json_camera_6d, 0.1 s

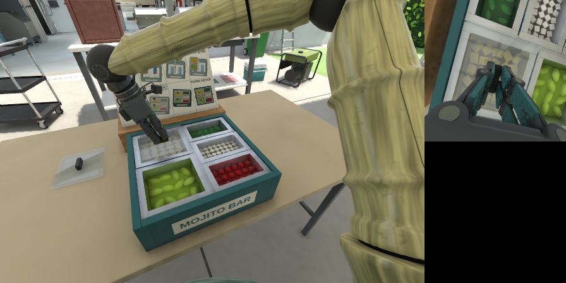R -173 -22 564, 30 68 67, 40 55 -74, 14. Base. Head -8 39. Camera 481, 0 -78 -63
{"arm": {"position": [-0.173, -0.022, 0.564], "rotation": [0.867, -0.488, 0.104, 0.396, 0.546, -0.739], "gripper": 0.014}, "base": [0.000, 0.000, 0.000], "head": [-0.139, 0.681]}

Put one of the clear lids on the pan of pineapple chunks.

{"arm": {"position": [-0.174, -0.021, 0.567], "rotation": [0.867, -0.487, 0.104, 0.396, 0.547, -0.738], "gripper": 0.000}, "base": [0.000, 0.000, 0.000], "head": [-0.137, 0.681]}
